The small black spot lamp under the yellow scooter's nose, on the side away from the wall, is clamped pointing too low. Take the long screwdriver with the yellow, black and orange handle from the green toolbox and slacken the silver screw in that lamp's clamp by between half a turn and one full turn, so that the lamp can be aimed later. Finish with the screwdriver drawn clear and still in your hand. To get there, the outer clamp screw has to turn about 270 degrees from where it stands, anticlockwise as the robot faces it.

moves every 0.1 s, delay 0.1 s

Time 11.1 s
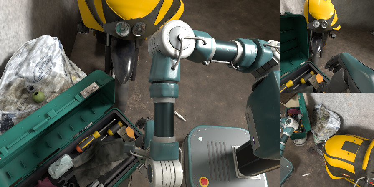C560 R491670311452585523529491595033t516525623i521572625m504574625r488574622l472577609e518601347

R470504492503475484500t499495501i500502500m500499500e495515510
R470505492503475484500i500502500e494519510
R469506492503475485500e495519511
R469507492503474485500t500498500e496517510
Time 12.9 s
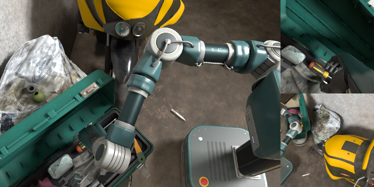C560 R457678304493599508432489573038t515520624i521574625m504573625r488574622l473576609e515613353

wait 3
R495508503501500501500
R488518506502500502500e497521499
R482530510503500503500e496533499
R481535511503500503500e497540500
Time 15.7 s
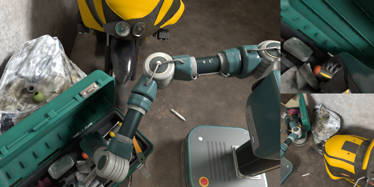C560 R453695303489599512433483573040t515520624i521574625m504576626r488575622l473576609e514636351

R502492499m500496499
Rm500497499
Ri500501499m500500499
Rm500501500
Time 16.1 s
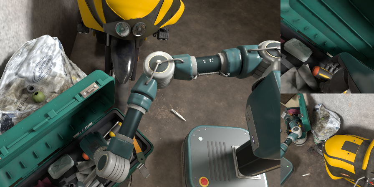C560 R454693303489599512433484573038t515520624i521573625m504573625r488574622l473576609e514635351

hold
hold
hold
R500499500
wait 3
R493499503498493498500
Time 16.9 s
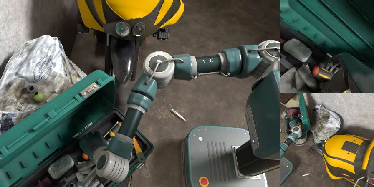C560 R453693303489599512433484573038t515520624i521574625m504573625r488574622l473576609e514635351

R486500505496487496500
R488504505496489497500
R496510501
R501513499
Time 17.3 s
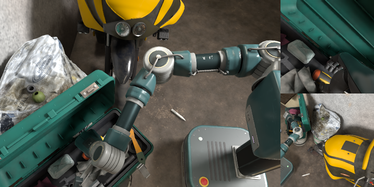C560 R450695304492599507424490564038t515520624i521574625m504573625r488574622l473576609e514635356

R501512500
R501509499
R501506499
R501503499
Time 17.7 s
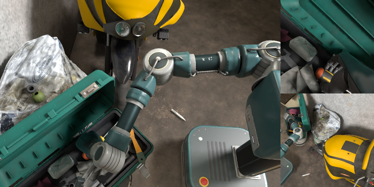C560 R450699304492599506424490564038t515520624i521574625m504573625r488574622l473576609e514637355

hold
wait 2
Rt500502500i500498500m500497500r500497500l500496500
Rt500504500i500496500m500495500r500495500l500494500
Rm500495500r500495500
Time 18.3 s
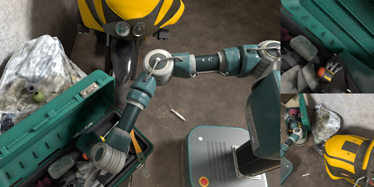C560 R450700304492599507424490564036t515521624i521573625m504572625r488573622l472574609e514637355

Rt500504500i500496500m500495500r500495500l500495500
Rt500504500i500496500m500499500r500495500l500495500
Rt500499500i500496500r500499500l500495500
Rt500501500i500501500m500499499r500499499
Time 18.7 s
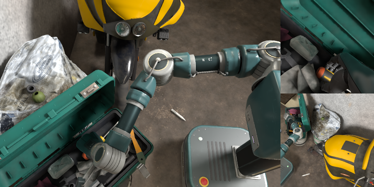C560 R450700304492599507424490564030t515523624i521568625m504568626r487568622l472567609e514637355

Rt501515497i500494499m500495499r500497499
Rt503529491i499487496m500491497r500496499
R501499500t504537485i499482494m500489496r500495499
R501496500i499481494m501488496l500499500
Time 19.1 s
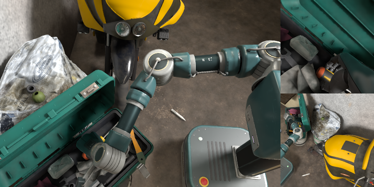C560 R450700304492599506424490564026t515526624i521567625m504567625r487568622l472565609e514637356

R501491499m501488496
R501485499t504535486l500498500
R502482498
R502487499
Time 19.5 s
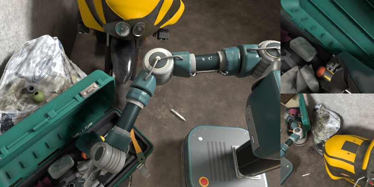C560 R450696304492599506424489564026t516527624i520568625m504567625r487567622l472563609e514635356

Rr501495499
hold
hold
R503486497
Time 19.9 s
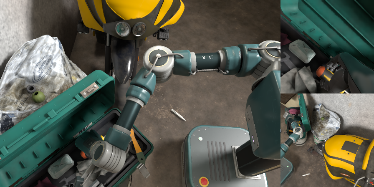C560 R450694304492599506424490564026t517527624i520568625m504567625r487566622l472563609e514634356

R508472495
R518456491500500499500
R528452489499501497500e500480503
R540460491494504492500
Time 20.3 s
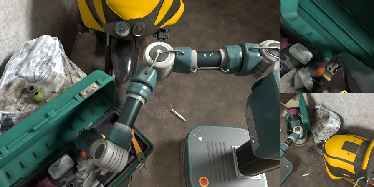C560 R453684302492599506424490564026t518527624i520568625m504567625r488566622l472563609e513629357

R549476496488507485500
R550489502483509480500
R547496505481510479500
R545500507480511478500
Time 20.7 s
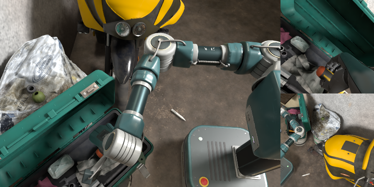C560 R474672300512599488431517571025t518527624i520568625m504567625r488566622l472562609e514628366

R546501507480511478500
R547502507480510477500t500535485r500495499e510489541
R547503507480510477500
R547501508480511477500
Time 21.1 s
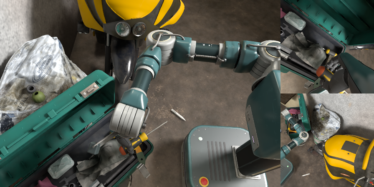C560 R490673301533587463449549570026t518527624i520568625m504567625r487566622l472562609e517632377

R548505507480510477500
R548504508480510477500
R549505508480509476500
R548507509481509476500
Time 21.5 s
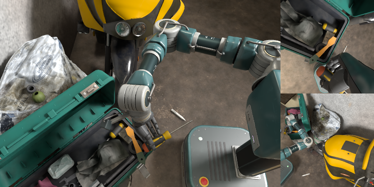C560 R512673304550556434482581556025t517527624i520568625m504567625r487566622l472562609e527642397

R546510510481508475500
R541511510481508475500
R535512511482508475500
R528510515483509475500
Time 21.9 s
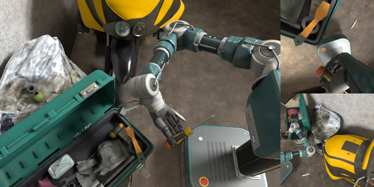C560 R528675307554524419513592536025t517527624i520568625m504567625r487566622l472562609e538653408

R521508520483510475500
R513506527483511476500e545512527
R506505531484511477500
R500507532485512476500
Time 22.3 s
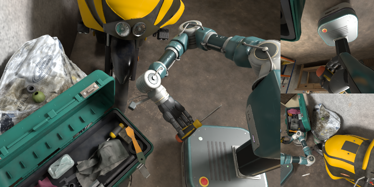C560 R537677316542482411551586507025t517527624i520568625m504567625r487566622l472562609e560662422

R498509530485511476500
R496511528485511476500
R496510526485511476500
R496510525485512476500
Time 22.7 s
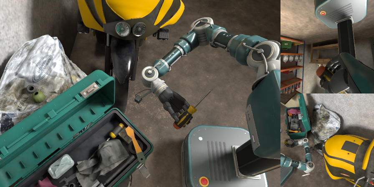C560 R535679329516454413576563481025t517527624i520568625m504567625r487566622l472562609e572665426

R497510525484512476500
R496510525484512477500
R496510525484511477500
R496510525484511477500t499535485r501494498
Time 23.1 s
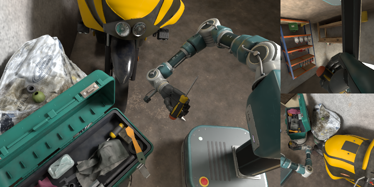C560 R531682340483436425586528457025t517527624i520568625m504567625r487565622l472562609e581668427

R497510525484512476500e517505501
R496510526484512476500e516504501
R496510526483511477500e515504500
R495511528482510477500
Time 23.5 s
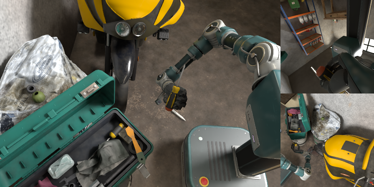C560 R528687351450433445580489441025t517527624i520568625m504567625r487565622l472562609e588670427

R495512529482510477500
R495514531481510478500
R495515533480509479500
R496517537478508480500
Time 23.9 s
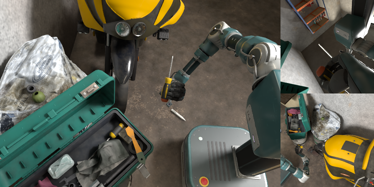C560 R525691362427441467565455439025t517527624i520568625m504567625r487565622l472562609e592672427

R497520541477508481500
R498523544476507482500
R499525546475507484500
R499525549474507485500e515511492
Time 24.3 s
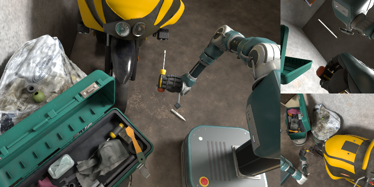C560 R523701382409460494539419455025t517527624i520568625m504567625r487565622l472562609e598676424

R500525551474507485500e522511491
R502522555477506486500e528508492
R503518557481505489500e523502496
R504511549487503493500
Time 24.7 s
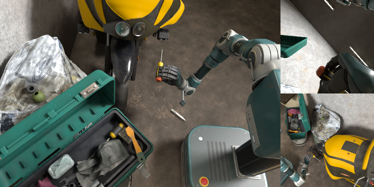C560 R523712405403480513517403482025t517527624i520568625m504567625r487565622l472562609e607679421

R503504536494502497500
R502500519498501499500
hold
Rt498535485r500495498
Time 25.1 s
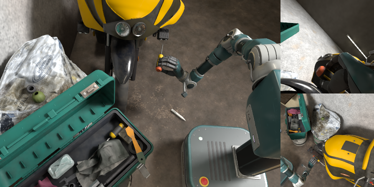C560 R524715417402486516512401491025t517527624i520568625m504567625r487565622l472562609e608677422

hold
hold
hold
hold
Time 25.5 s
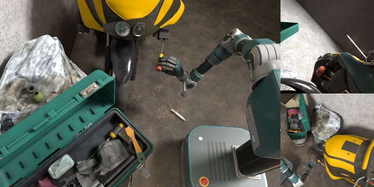C560 R524715417402486516512401491025t517527624i520568625m504567625r487566622l472562609e608677422

R500499499
R500499498
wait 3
R499497500501497500500
R497495500501494500500
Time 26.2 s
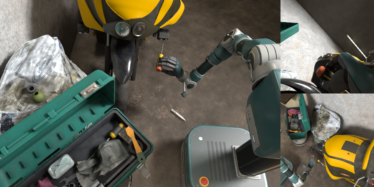C560 R523714417402486516512401491025t517527624i520568625m504567625r487566622l472562609e608678422

R495492501502491500500
R494490503502489500500
R494489507502489500500
R494490511501489499500
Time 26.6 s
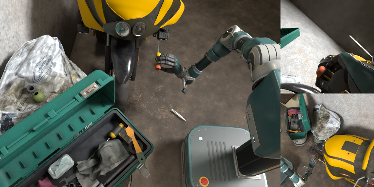C560 R521711418401486501514401490025t517527624i520568625m504567625r487566622l472562609e606674425

R496493511501493499500
R498496510501496500500
R500498505
hold
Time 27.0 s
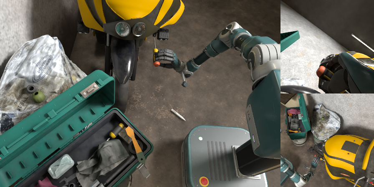C560 R520709422401487494514401490025t516527624i520568625m504567625r487566622l472562609e605672427

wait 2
R501500500499501500500
R502500501499502500500
R502500502499502500500
R501499503
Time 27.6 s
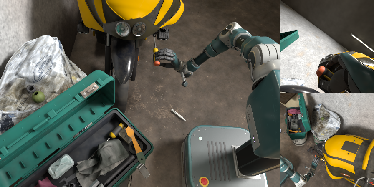C560 R520709422401486495514401491025t516527624i520568625m504567625r487566622l472562609e605672426

R500499503
R500499504
R500499504
R500499499
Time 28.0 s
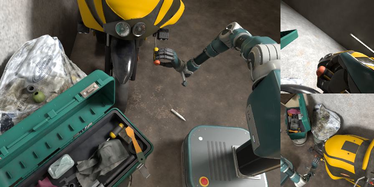C560 R520709423401487496514401491025t517527624i520568625m504567625r487566622l472562609e605672426

hold
hold
hold
hold
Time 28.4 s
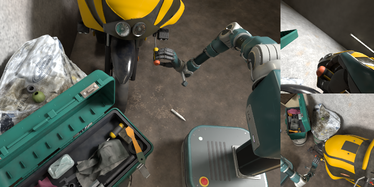C560 R520709423401487496514401491025t517527624i520568625m504567625r487566621l472562609e605672426

hold
hold
R500499500
R500499501
hold
R500499501
hold
hold
Rr501496499
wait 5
R500498500
hold
R500498500
R499498500
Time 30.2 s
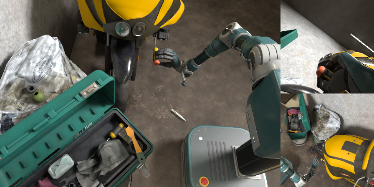C560 R520709423401487496514401491025t517527624i520568625m504567625r487566622l472562609e605672426

hold
R499498500
R499498500
hold
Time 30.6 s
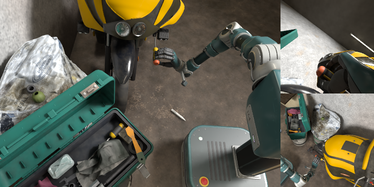C560 R519709423401487496514401491025t517527624i520568625m504567625r487566622l472562609e605672427

R500498499
hold
hold
hold
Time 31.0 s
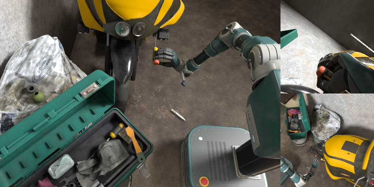C560 R519709423401487496514401491025t517527624i520568625m504567625r487566622l472562609e605672427

R500499500
R500499501
R500499503
R500499503
R500499503
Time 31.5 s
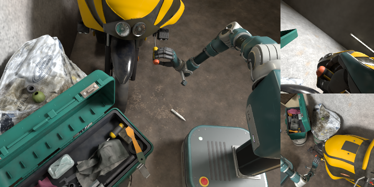C560 R519709424401487496514401491025t517527624i520568625m504567625r487566622l472562609e605672427

R500499503
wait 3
R500499504
R500499506
hold
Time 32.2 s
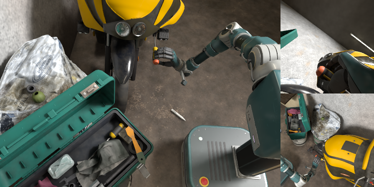C560 R519709424401487496514401492025t517527624i520568625m504567625r488566622l472562609e605672426

R500498505500501498500
R500497505500501491500
R501495506501501484500
R501495506501500480500
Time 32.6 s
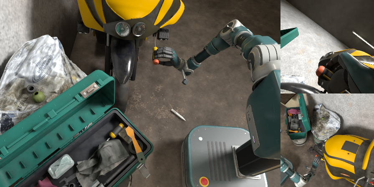C560 R519709424400494496506401491025t518527624i520568625m504567625r488566622l472562609e605670428

R500495505501500479500
R499496505501501478500
R499496505501501478500
R499496506501501478500t495535485i500480493
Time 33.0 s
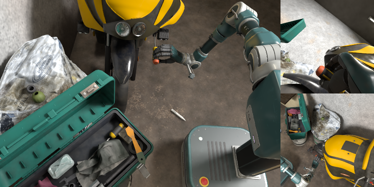C560 R519708424403526496475404490025t519527624i521568625m504566625r488565621l472562609e606648437

R500497506501501481500
R500498505501501487500t501535485r500496499
hold
hold
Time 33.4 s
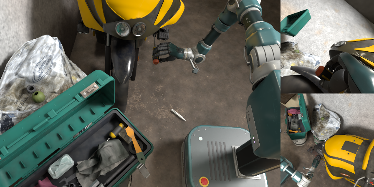C560 R519708425409542496459409490025t520526624i522567625m505566625r488564621l472562609e604637439

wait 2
R501501505
R501501506
R500500506500501494500
R499498506500501487500t498536485
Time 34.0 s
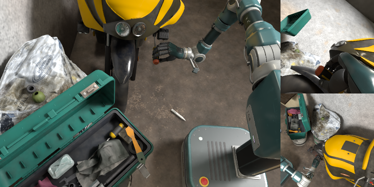C560 R519708425409542496459410489025t521526624i522567625m505566625r488564621l472562609e603636439

R499497505501501483500
R499498505501500481500
R499499505501500481500
R498498506501501481500t496537484i498482494
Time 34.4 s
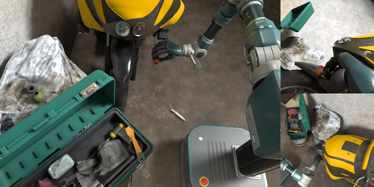C560 R519708425420560496441420489025t521526625i522567625m505565624r488563621l472562609e599622439

R499498506501501480500
R499497501500500481500t501517492i499490497m500493498r500498500l500497500
R498497500500500482500t503512495i500488497m500495500r500498500
R497497501500500482500i500487496l500497500
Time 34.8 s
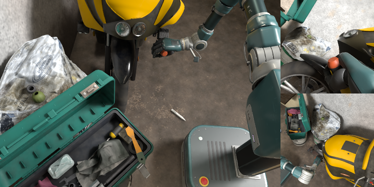C560 R519708427437578497423437489000t516551617i521558623m505555622r488560621l472561609e594609437

R498497502500500487500t502514493i499485495m500495499r500498500l500497500
Rt502516492m500495499r500498500l500496500
Ri499484494
R501499501501500500500t503517491i499483493m500495498r500498500l500497500
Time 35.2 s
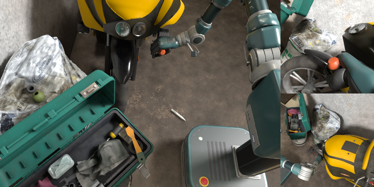C560 R518708428449586497414449489000t516551618i521557624m504552623r488558620l472557609e592603436

Rm500494498l500497500
R500499497500500502500t503518490i498483493r500498500
R500501491501502506500r500498499l501498500
R501503486502504511500i499482493m501495498
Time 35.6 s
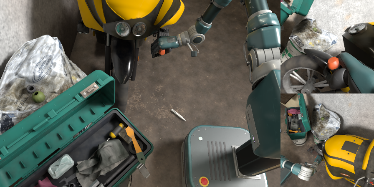C560 R518708428448585498415448489000t516551618i521556625m504550623r488556620l472554609e593605436

R501504482503507518500t504519490r500498500l501498500
R500504481503508523500i498481492m501494497r500499500
R499503484503509525500t504520489m500494497l500499500
R498502488504509526500r500499500l500499500
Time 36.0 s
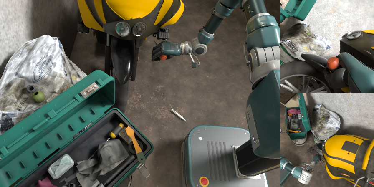C560 R517709422431572505428431493000t516551619i519557625m505550623r488554620l473552609e598617439

R497501492504509526500i502479491
R496500494504509526500
R495499497503509526500t503520488m501494497r500499500l500499500
R495499499503509526500t503516491i494489495l501497499
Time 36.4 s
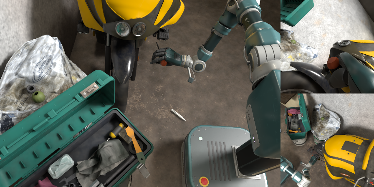C560 R515708419410539519460409497000t516555617i526547622m504547622r488553620l472552609e606648437

R494499501504509525500i495494497r500499500l502496498
R494499502504509525500i495492496r500499500
R493498503504508525500i497490495l502498499
R493499505503508525500t505514492i497489495r500499500
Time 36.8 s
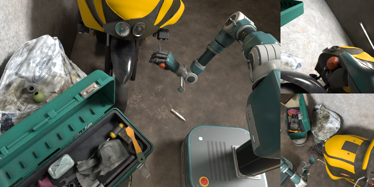C560 R512706420405504532494400495000t515557617i522549623m504548622r488552620l473549608e607670428

R492499507503509525500l501500500
R492499507503509524500r500499500e480544466
R493499506503507519500t507513492i500488494l499500500e484535469
R496499505502505512500r500499500e489524477
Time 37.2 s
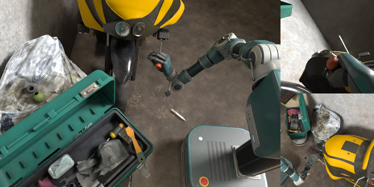C560 R510705423412475541524403491000t513557616i520549623m504549623r488551620l474549608e601684418

R499499502501502506500e495512488
Rt505513493r500499500
Rr500499500l500499500
hold
